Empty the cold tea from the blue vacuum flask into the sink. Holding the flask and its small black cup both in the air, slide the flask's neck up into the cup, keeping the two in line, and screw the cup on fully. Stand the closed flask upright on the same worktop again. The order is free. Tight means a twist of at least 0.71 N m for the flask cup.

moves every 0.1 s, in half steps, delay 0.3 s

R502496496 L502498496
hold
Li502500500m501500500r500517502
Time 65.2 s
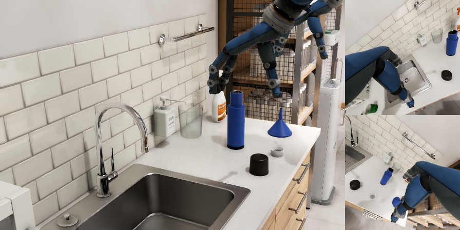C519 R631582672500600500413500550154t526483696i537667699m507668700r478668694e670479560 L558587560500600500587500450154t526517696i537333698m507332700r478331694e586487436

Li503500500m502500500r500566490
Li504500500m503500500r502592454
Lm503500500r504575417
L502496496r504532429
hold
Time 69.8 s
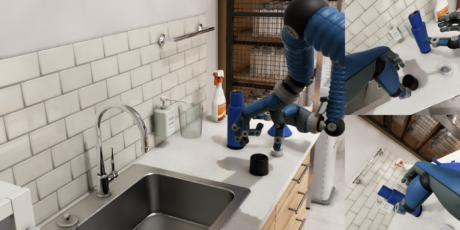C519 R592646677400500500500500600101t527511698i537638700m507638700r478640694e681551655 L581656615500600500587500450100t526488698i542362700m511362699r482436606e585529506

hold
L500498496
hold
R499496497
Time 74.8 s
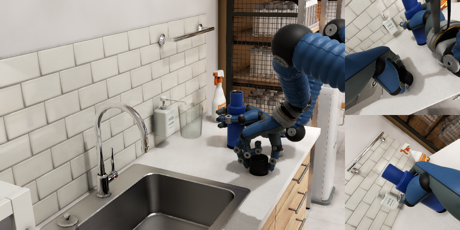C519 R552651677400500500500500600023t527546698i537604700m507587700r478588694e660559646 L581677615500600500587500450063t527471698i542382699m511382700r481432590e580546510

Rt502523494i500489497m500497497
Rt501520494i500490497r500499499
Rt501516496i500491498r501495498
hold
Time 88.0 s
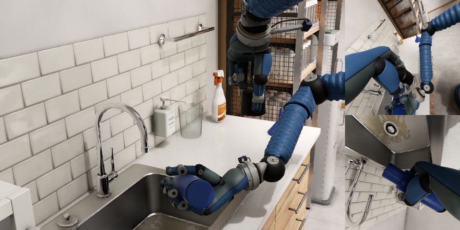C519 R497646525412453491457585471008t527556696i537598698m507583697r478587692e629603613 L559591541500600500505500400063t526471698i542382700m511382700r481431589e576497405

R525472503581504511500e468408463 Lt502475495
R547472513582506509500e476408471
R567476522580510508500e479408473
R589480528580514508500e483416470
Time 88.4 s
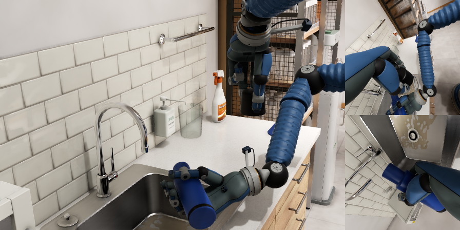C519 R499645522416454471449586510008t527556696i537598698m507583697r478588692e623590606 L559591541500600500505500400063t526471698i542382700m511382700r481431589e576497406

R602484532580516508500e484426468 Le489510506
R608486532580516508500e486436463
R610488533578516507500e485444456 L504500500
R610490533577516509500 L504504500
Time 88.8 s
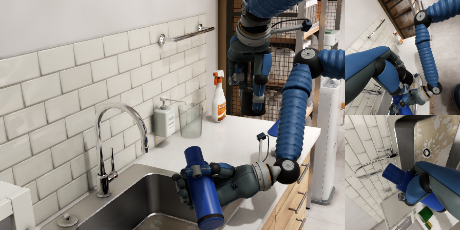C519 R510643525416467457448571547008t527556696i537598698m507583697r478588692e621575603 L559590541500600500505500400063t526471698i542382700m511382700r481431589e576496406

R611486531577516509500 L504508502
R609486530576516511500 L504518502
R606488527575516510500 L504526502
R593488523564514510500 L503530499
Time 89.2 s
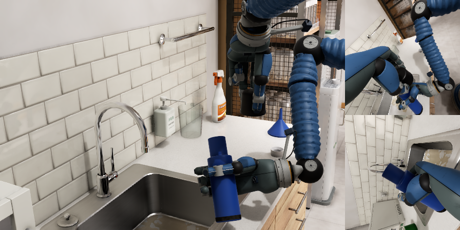C519 R527643529413484453451542576008t527556696i537598698m507583697r478588692e619564597 L559591541500600500505500400063t526471698i542382700m511382700r481431589e576497405

R575486519551512508500 L503530499
R551486513532508506500 L503530499
R532486508518506504500 L504526500
R516486503507504503500 L504520502
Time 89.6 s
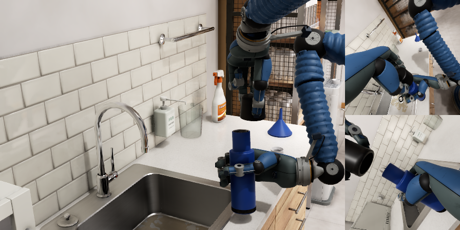C519 R542642534410499456456506589008t527556696i537598698m507583697r478588692e617560589 L559596541500600500505500400063t526471698i542382700m511382700r481431589e575497407

L504514502
hold
hold
hold
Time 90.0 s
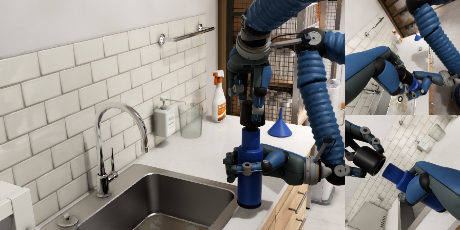C519 R545641534409500457457500591008t527556696i537598698m507583697r478588692e616559586 L559600541500600500505500400063t526471698i542382700m511382700r481431589e575498407

Rt502514496i500492498r500499500
hold
hold
hold
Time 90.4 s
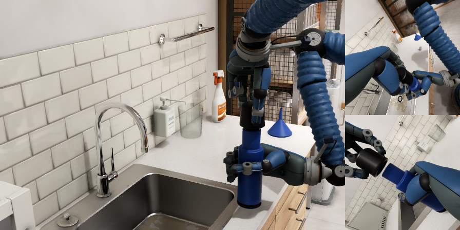C519 R545641534409500458458501591008t527556696i537598698m507583697r478588692e616559586 L559600541500600500505500400063t526471698i542382700m511382700r481431589e575498408

hold
hold
Lt503475496
hold
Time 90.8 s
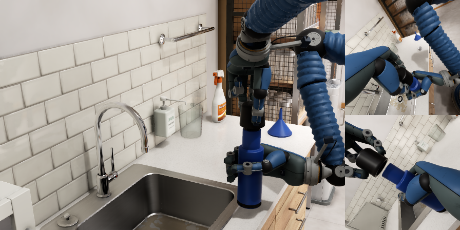C519 R545641534409500458458501591008t527556696i537597697m507583697r478588692e616560586 L559600541500600500505500400063t526471698i542382700m511382700r481431589e575498408

hold
hold
hold
hold
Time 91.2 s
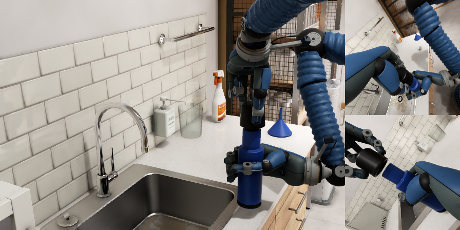C519 R545641534409500458458501591008t527556696i537597697m507583697r478588692e616560586 L559600541500600500505500400063t527471698i542382700m511382700r481431589e575498408

hold
hold
hold
hold
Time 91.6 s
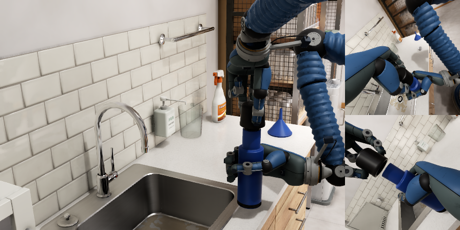C519 R545641534409500458458501591008t527556696i537597697m507583697r478588692e616560586 L559600541500600500505500400063t527471698i542382700m511382700r481431589e575498408

hold
R503494499
R503494499503500499500
R503492499
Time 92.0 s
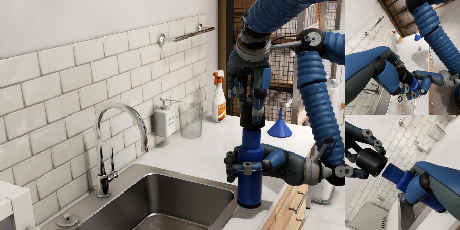C519 R545641534409500458458501591008t527556696i537597697m507583697r478588692e616560586 L559600541500600500505500400063t527471698i542382700m511382700r481431589e575498408

R503490499
R503488499
R503484499
R503482499
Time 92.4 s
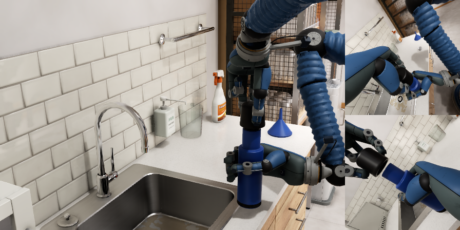C519 R545640534409500458458500591008t527556696i537597697m507583697r478588692e616559586 L559600541500600500505500400063t527471698i542382700m511382700r481431589e575498408

R503480499
R504480500
R504480502
R504480502 Lt501476496
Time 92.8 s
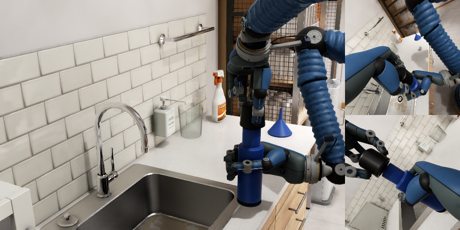C519 R545638534409500458458500591008t527556696i537597697m507583697r478588692e616557586 L559600541500600500505500400063t527471698i542382700m511382700r481431589e575498408

R504480502
R504480502
R504480500
R504480500
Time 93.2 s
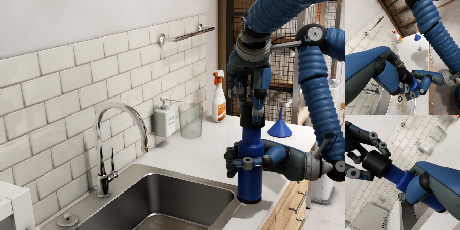C519 R545636534409500458458500591008t527556696i537597697m507583697r478588692e617555587 L559600541500600500505500400063t527471698i542382700m511382700r481431589e575498408

R503482499t503513497r500498499
R503480499
R502480501
R504480502
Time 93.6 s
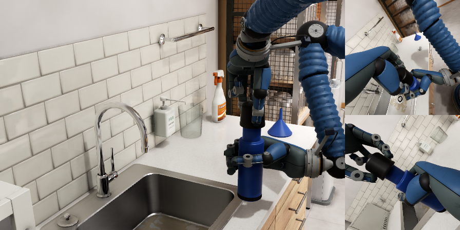C519 R545634534409500458458500591008t527556696i537597697m507583697r478588692e617553587 L559600541500600500505500400063t527471698i542382700m511382700r481431589e575498408

R504480502
R504480500
R504480500
R504480500
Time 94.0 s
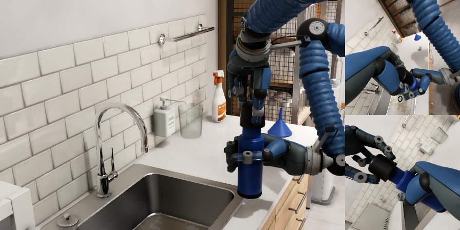C519 R545631534409500458458500591008t528556696i537597697m507583697r478587692e618551588 L559600541500600500505500400063t527471698i542382700m511382700r481431589e575498408

R504480500
R502480501
R502480501
R502480501e505486498
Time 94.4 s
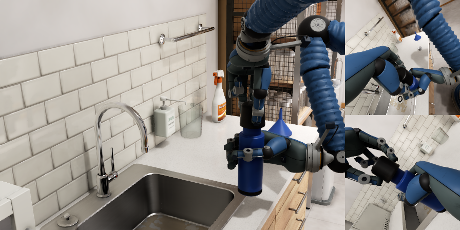C519 R545629534409500458458500591008t528556696i537597697m507583697r478587692e619549588 L559600541500600500505500400063t527471698i542382700m511382700r481431589e575498408

R504480502e505486498
R504480502
R504480500 L504498500
R504480502
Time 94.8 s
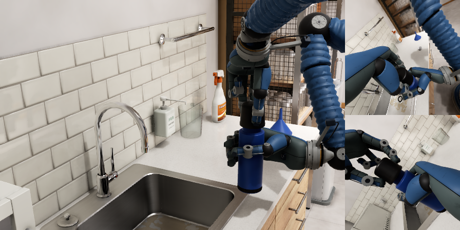C519 R545626534409500458458500591008t528556696i537597697m507583697r478587692e619547588 L558600541500600500505500400063t527471698i542382700m511382700r481431589e575498408

R504480500
R504480502
R503480499
R504496502 L504498500
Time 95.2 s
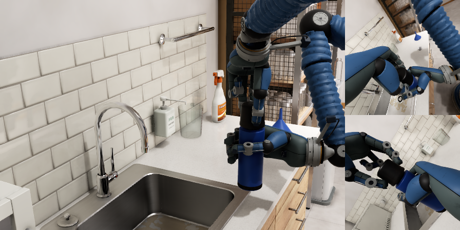C519 R545624534409500458458500591008t528556696i537597697m507583697r478587692e620545588 L558600541500600500505500400063t527471698i542382700m511382700r481431589e575498408

L504500500
hold
hold
hold
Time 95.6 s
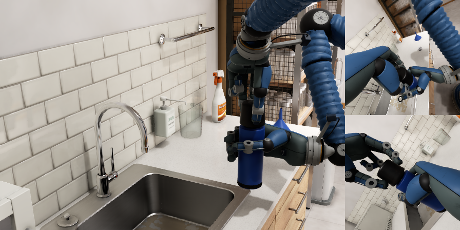C519 R545623534409499458458500591008t528556696i537597697m507583697r478587692e620545588 L559600541500600500506500400063t527471698i542382700m511382700r481431589e575497407

R504496500
hold
L504498502500516500500
R502496501503498499500 L504498502500536500500
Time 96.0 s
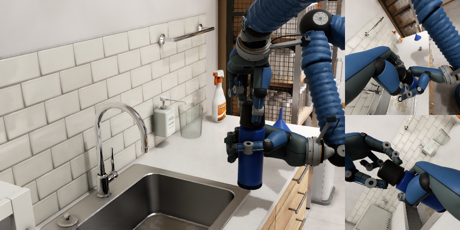C519 R545624534409499458458500591008t528556696i537597697m507583697r478587692e620545588 L559600541500600500505500400063t527471698i542382700m511382700r481431589e575498407

R502496501 L504500502500560500500
L502500501500578500500
Rt501514497r500499500 L502500501498590499500
L502500501499604497500
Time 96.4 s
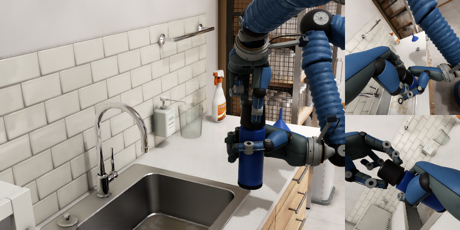C519 R545624534409499458458499591008t528556696i537597697m507583697r478587692e620545588 L559600541499600500492500400063t527471698i542382700m511382700r481431589e568504407

R504494500501498498500 L504500502499616497500
L505500503497630497500
L505500503496642498500
R506494501503496499500 L505500503496650498500
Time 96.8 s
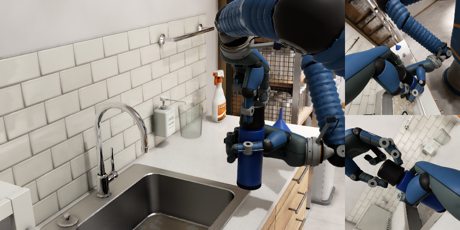C519 R545624533410499457457499590009t527555696i537597697m507583697r478587692e620545588 L558600541498600500444499417063t527471698i542382700m511382700r481431589e554522413

L507500503494654499500t500476496m500512496
L508500502493656501500
L508500502492656503500
R504494500501498498500 L506498501494646504500e540510672
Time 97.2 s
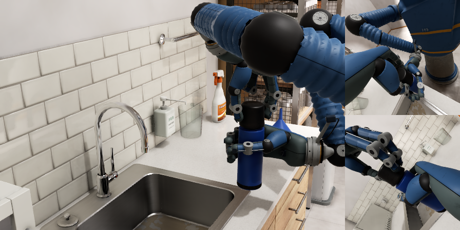C519 R545624533410499456456499590009t527555696i537597697m507583697r478587692e620544588 L558600541499600502402499479063t527471698i542382700m511382700r481431589e547533437

L505498503494630504500e564462644
L505498503493616506500e584418618
L506498501493612506500e601394601
R505494498 L506498501495616506500e597400580
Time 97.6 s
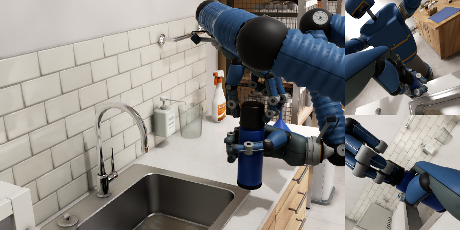C519 R545624534411500455455499589009t527555696i537597697m507583697r478587692e620544588 L559600541500600502421499561063t527471698i542382700m511382699r481431589e552534461

R505494498502498496500 L504498500496624505500e578422556
L503498499497634505500
Rt503516496i500494499 L501496498497644505500e538448498
L502498501497648505500e553422476
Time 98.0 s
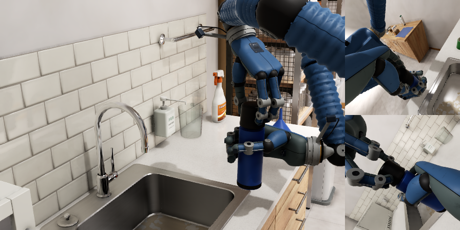C519 R545624534411499455455499589009t527555696i537597697m507583697r478588692e620544588 L559601541500600501463499593063t527471698i542382700m511382699r481431589e565518472

L503498499497650505500e549418450
R503494497503498499500 L504496500498652504500
L504496500497654503500
L503498499497656501500
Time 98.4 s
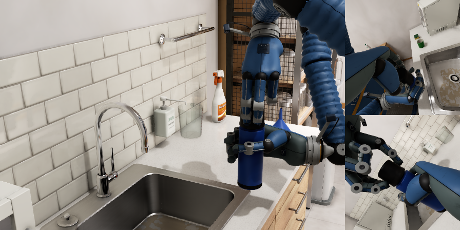C519 R545624533411499454454499589009t527555696i537598698m507583697r478587692e621543589 L559601541499600501538499593063t527471698i542382700m511382699r481431589e573507469

L500498500499656502500
R501496498502500496500 L503498499499652502500
L504498500502648501500
L505496498502638501500
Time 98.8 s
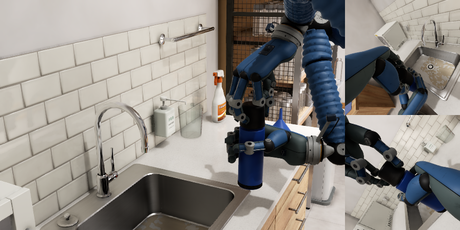C519 R545624533412499453453499588009t527555696i537598698m507583697r478587692e621543589 L558601541499600500597501525063t526472698i542382700m511382699r481431589e570502450

R504494500503498499500 L506496501502630501500
L504496500502620501500
L504498502503610499500
L504498502503602499500e455600396
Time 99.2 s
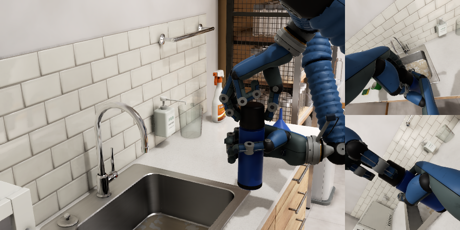C519 R545624533412499453453500588009t527555696i537598698m507583697r478587692e621543589 L558601541499600499588500453063t526471698i542382700m511382699r481431589e561510424

L502498501503594499500
L502498501503588499500
L502498501503578499500e466586458
L504498502503564497500e467582476
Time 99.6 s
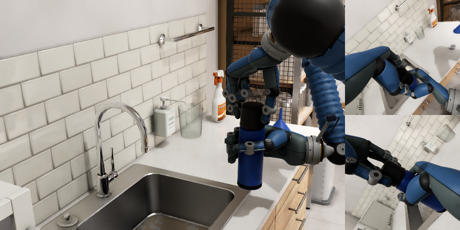C519 R545624533412499452452499588009t528555696i537597698m507583697r478587692e621543589 L559601541499600499551500414063t527471698i542382700m511382699r481431589e555523407

L504498500503550497500t496475495m500511497
L504498500501538498500
R504496500502494496500 L504498500501530498500t492475495
R504496500 L505498503500524500500
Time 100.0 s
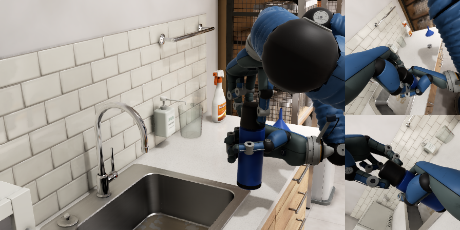C519 R545624533411499454454499589009t528555696i537597698m507583697r478587692e621544589 L558601541499600500523500403063t532472698i541382700m511384699r481431589e550534402

L505498503500520500500
R503496499501492498500 L505498503500516500500t491475495
R503496499501490498500
Lt490475495
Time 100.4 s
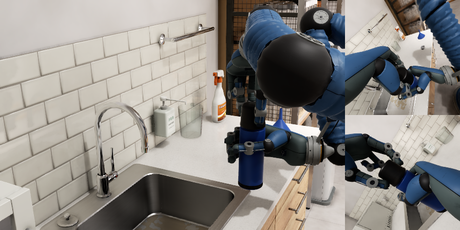C519 R545624533411500454454499589008t528556696i537597698m507583697r478587692e621543589 L559601541500600500511500401063t532472698i541381700m510384699r481431589e549537401

R504494500501490498500
R504494500501490498500 Lt489475495i500513498
hold
Lt488475495
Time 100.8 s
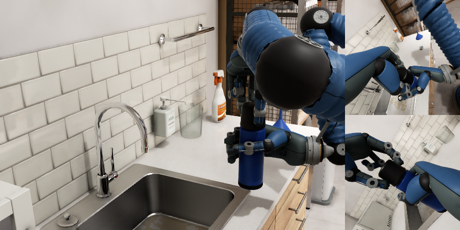C519 R545624533412500453453499588008t528556696i537597698m507583697r478587692e621543589 L558601541500600500509500400063t532472698i541381700m510384699r481431589e549537401

L504498500
R504496500501492498500 L504498500500508500500t493484498i500508499m501506499
Lt498496500i500502500m500502500
Lt500501500i500499500m500499500
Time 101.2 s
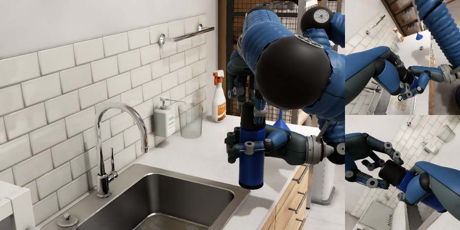C519 R545624533412500452452499588008t528556696i537597698m507583697r478587692e621543589 L558601541500600500509500400063t531472698i541381700m510383699r481431589e549537401

Lt499502500i500498500m500498500
Lt499503500i500497500m500496500
Lt498505500i500495500m500493500r500501502
R502494501i499492498r500500501 Lt497508500i500491500m501487500r500502508
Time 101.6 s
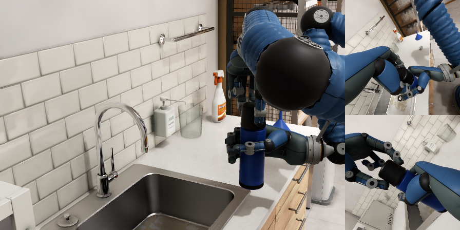C519 R546624533413500451451499587008t527556696i538597698m507583697r478587692e621543590 L558601541500600500507500400067t533474698i541379700m510382699r481431589e549538401

R502496501501500498500 Lt496505500m501490500r501504510
R502496501501502498500 Lt496502500i500496500m501495500r501503511
Lr500502508
Rt502514496r500500499 Lt499505500i500495500m500496500r500500505
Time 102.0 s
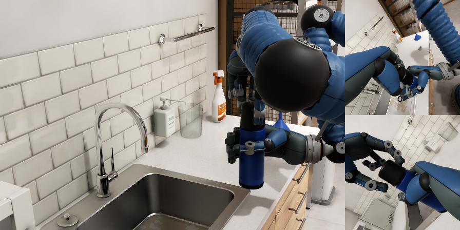C519 R545624533414500449450499586008t527556696i537597697m507583697r478588693e622542590 L559601541500600500505500400085t529481698i541370700m511370700r481434597e549538401

R504496500501502498500 L504494502t499509500i500491500m500492500r500500503
R504498500 L504486502
R504506500r500498499 L504470502
R504514502 L504450500
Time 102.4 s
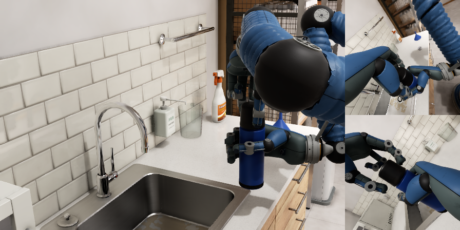C519 R545624533413500451451499587007t527557696i537597697m507583697r478589692e622542590 L558601541500600500505500400098t527487699i541363700m511363700r482435606e549538401

R505526504 L504426500m500499500
R505532513 L504410502
R509534533 L504402502
R512532560e505522527 L505410503
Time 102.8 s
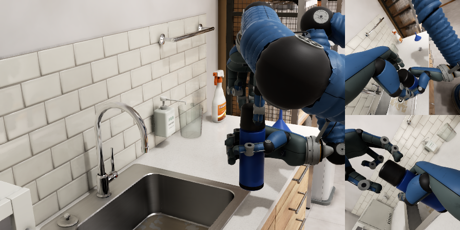C519 R545626533413500451451499587007t527557696i537597697m507583697r478588692e621544590 L558596541500600500505500400103t526490698i541361700m511361699r482435606e549536401

R517526596e518508548 L505426503
R522522625e530498564 L505448503
R523518647501498498500e541488578 L504470502
R525516657e547486583
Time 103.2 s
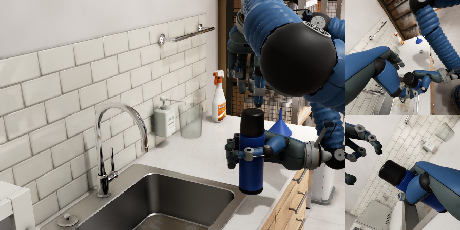C519 R546632540413499451451499587007t527557696i537597697m507583697r478588692e621548593 L559582541500600501505501400103t526490698i541361700m511360699r482435606e551531403

R525516661e550486582
R527514662e550488578
R527516662e551490576
R528516660502502496500e551494572
